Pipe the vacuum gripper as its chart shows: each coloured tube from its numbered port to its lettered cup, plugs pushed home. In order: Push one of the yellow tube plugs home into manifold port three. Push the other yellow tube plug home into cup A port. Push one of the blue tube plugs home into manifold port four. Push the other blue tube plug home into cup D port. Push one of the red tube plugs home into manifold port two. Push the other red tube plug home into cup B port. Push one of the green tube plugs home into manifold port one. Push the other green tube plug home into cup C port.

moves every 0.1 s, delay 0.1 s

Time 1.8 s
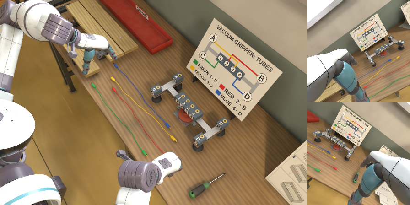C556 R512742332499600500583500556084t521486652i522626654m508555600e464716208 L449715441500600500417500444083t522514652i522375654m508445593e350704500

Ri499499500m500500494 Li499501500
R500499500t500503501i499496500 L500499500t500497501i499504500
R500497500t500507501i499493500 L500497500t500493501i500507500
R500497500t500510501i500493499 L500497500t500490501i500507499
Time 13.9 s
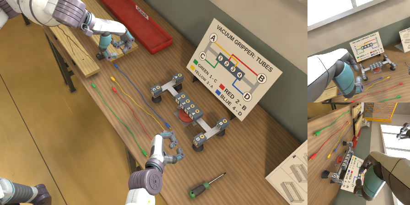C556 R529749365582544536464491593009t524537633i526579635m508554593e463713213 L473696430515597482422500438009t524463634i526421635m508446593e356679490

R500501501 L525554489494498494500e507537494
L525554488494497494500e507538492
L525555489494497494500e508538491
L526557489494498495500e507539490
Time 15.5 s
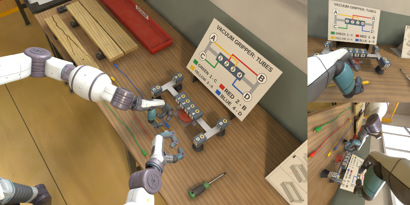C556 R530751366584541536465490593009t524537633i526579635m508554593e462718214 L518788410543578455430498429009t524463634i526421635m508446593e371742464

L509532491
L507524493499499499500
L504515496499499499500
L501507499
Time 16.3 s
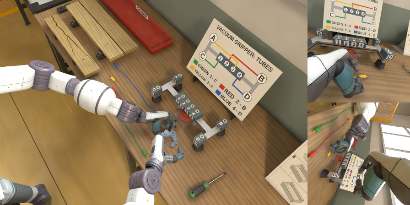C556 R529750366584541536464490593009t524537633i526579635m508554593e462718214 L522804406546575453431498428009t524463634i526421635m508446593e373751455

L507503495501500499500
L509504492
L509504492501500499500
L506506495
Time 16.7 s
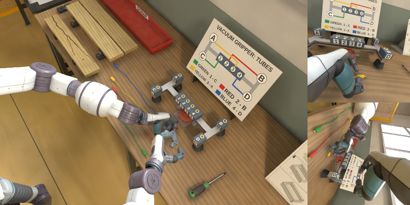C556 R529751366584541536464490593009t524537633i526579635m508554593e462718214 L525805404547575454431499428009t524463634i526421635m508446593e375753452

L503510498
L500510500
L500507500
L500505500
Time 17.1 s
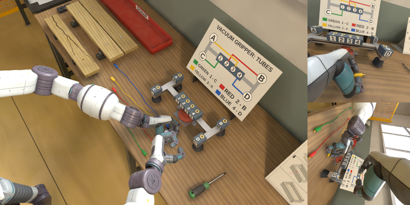C556 R529751366584541536464490593009t524537633i526579635m508554593e462718214 L526808402547575454431500428009t524463634i526421635m508446593e376755449

L500505500
L500505500
L500505500
L500505501
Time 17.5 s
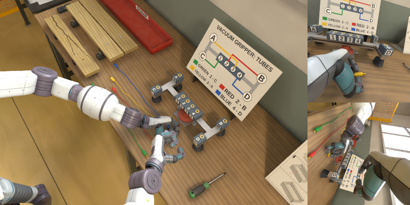C556 R529750366584541536464490593009t524537633i526579635m508554593e462718214 L526809402547575454431500428009t525463633i526421635m508446593e376755449

hold
R501500500 Lt499497500i500504500
L500505500t499495500i500505500
hold
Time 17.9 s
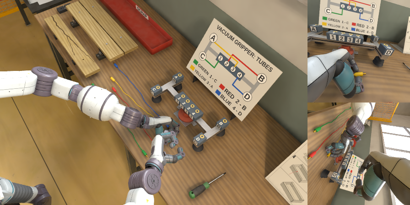C556 R529751366584541536464490593009t524537633i526579635m508554593e462718214 L526810402547575454431500428009t525463633i526421635m508446593e376755449

L500504500i501505500
Li501504500
Lt499498500i501504500
Lt499501500i500501500
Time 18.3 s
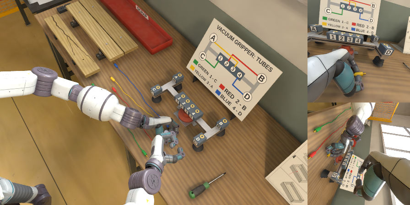C556 R529751366584541536464490593009t524537633i526579635m508554593e462718214 L526810402547575454431500428002t525459633i527427635m508446593e376755449

L501504501t499498500i500503499m500500498
Lt499495498i500505497m500501496
L500505501i501506497
Lt499494498m500500496
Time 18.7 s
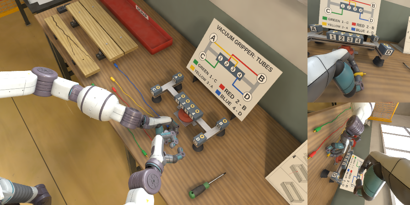C556 R529750366584541536464490593009t524537633i526579635m508554593e462718214 L526810402547575454431500428001t526459633i527429635m508446591e376755449

Li501505498m500500496
Lm500500496
Lm500500496
Lm500500496
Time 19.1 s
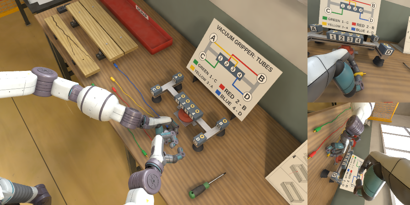C556 R529750366584541536464490593009t524537633i526579635m508554593e462718214 L526810402547575454431500428000t526458632i527430634m508446586e376755449

hold
Lm501500496
hold
hold
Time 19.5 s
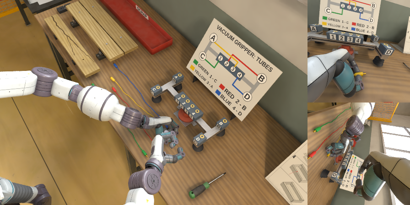C556 R529750366584541536464490593009t524537633i526579635m508554593e462718214 L526810402547575454431500428000t526458632i527430634m509446582e376755449

Lm500498498
hold
L501501500
L501496500503502500500t500490496i502509496m500500501
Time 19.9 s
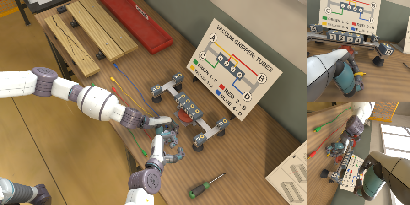C556 R529750366584541536464490593009t524537633i526579635m508554593e462718214 L526810402547575454431500428001t526458632i527430634m509445579e376755449

L501489500508504500500t500485493i502513493
L502478501514507499500t501487494i502512494
L503469502519511499500t500491497i501508497m500499499e512472516
L506468504522513499500t501493497i501506498e516465518
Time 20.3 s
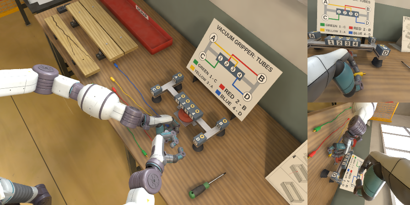C556 R530750366584541536464490593009t524537633i526579635m508554593e462718214 L527805403545580461427508432000t525458633i527430634m509445580e377752451

L509471507524514499500t501492497i501507497
L511476509524515500500t501493497i501506497
L512475511525515500500
L512475511525514499500t501492497i501507497e517462511
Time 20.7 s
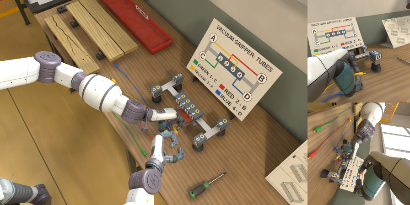C556 R529751366584541536464490593009t524537633i526579635m508554593e462718214 L530793406541589482416529455001t525458633i527430635m509444578e384738457

L511477510524514499500t501493497i501506497
L511477511524515500500
L512478512525515500500t501492496i501507496
L513479513525514499500t501490496i502509496
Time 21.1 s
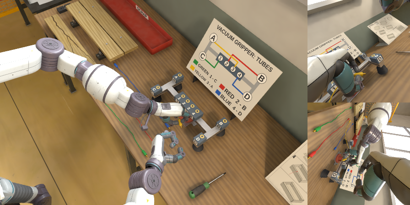C556 R529750366584541536464490593009t524537633i526579635m508554593e462718214 L535782412541591507410541488001t525458633i527430635m509444578e391722461

L513482513524514499500t501489495i502510495e513465503
L513482514524515499500t501493497i501506497
L514482516525514499500t501492497i501507497
L514485517525514500500t501490496i501508496
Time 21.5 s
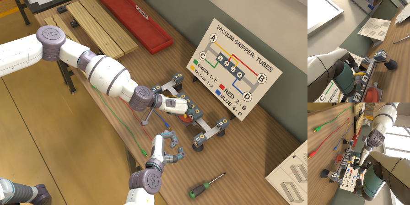C556 R530750366584541536464490593009t524537633i526579635m508554593e462718214 L541773419547583531412541523000t525458633i527430635m509444578e396707463

L514486517524514500500t501492496i501507497
L514486517524514499500e510470497
L514488517524515499500t501490496i501508496
L512496515521513499500t501492496i501507496
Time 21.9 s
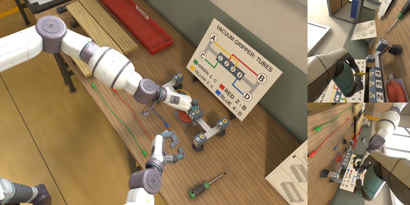C556 R529750366584541536464490593009t524537633i526579635m508554593e462718214 L548766427556567548420528554000t525458633i527430635m509444578e401695462

L508509511516509500500t501490496i501508496
L504518505509505500500t502489495i502510495
L502517502504502500500t502490495i502509496
L500512501502501500500t501493496i501506497
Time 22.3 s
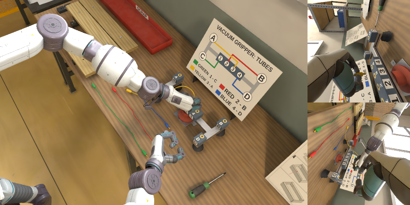C556 R529751366584541536464490593009t524537633i526579635m508554593e462718214 L552768432564554555430513570000t525457633i527430635m509444578e403693460

hold
hold
hold
hold
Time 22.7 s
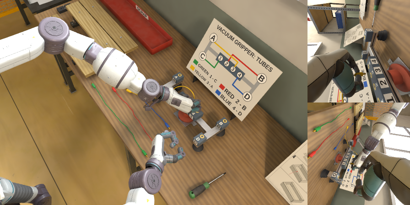C556 R530750366584541536464490593009t524537633i526579635m508554593e462718214 L552771433565553555430511571001t525458633i527430635m509444578e403696459

hold
L500504502
L500507503
L500509504501500500500
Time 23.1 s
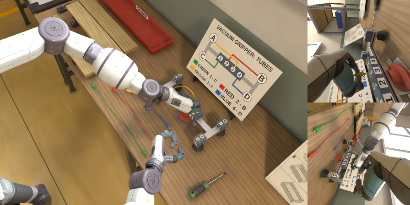C556 R530750366584541536464490593009t524537633i526579635m508554593e462718214 L552772433565553555430511571001t525458633i527430635m509444578e403696459

L501507504
L501506503
L500506501
L500506500
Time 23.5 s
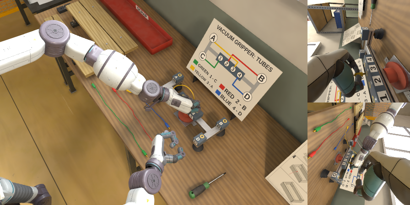C556 R529750366584541536464490593009t524537633i526579635m508554593e462718214 L552775434565552555430511571001t525458633i527430635m509444578e403699459

L500505500
L500503500
Lt501492497i501507497
L500502500t502490496i502508496
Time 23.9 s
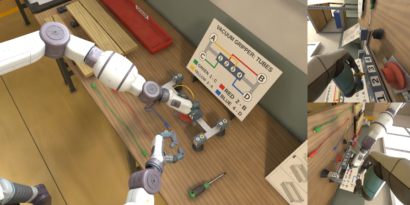C556 R529750366584541536464490593009t524537633i526579635m508554593e462718214 L552776434565552555430511571001t525458633i527430635m509444578e403701458

Lt502489495i502510495
L500502500t502486494i502512494
L500505500t502485493i502513493
L500508500t503484492e501504498
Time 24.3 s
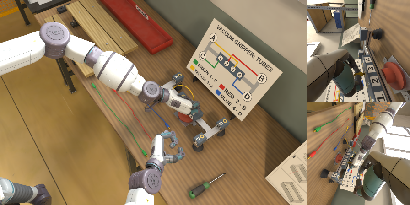C556 R529750366584541536464490593009t524537633i526579635m508554593e462718214 L552777434565552555430511571000t525458633i527430635m509444578e403701458

L500510500
L500511501i503513493
L500512501
L501512501
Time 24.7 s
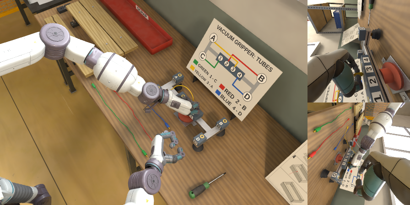C556 R529750366584541536464490593009t524537633i526579635m508554593e462718214 L552778434565552555430511571000t523457632i528430635m509444578e403702458

L501510501
Li500515491
hold
hold
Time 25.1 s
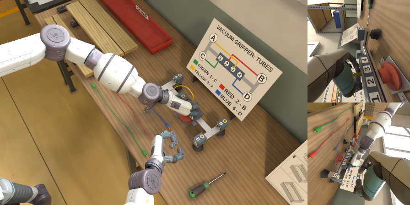C556 R529751366584541536464490593009t524537633i526579635m508554593e462718214 L552780434565553555430511571000t523457632i531430635m509444578e403704458

L500505500t503492497i499508496
L500503500t499500500i499500500
L499501500t500501500i500499500
L499499500
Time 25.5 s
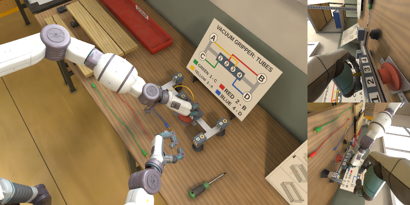C556 R529751366584541536464490593009t524537633i526579635m508554593e462718214 L552780434565553555430511571000t522457632i530429635m509444578e403704458

L497495498t501501500i501499500
L492493494t500501500i500499500
L487491491t500505500i500495500m500500501
L481490493t501505500i498493500m500501506
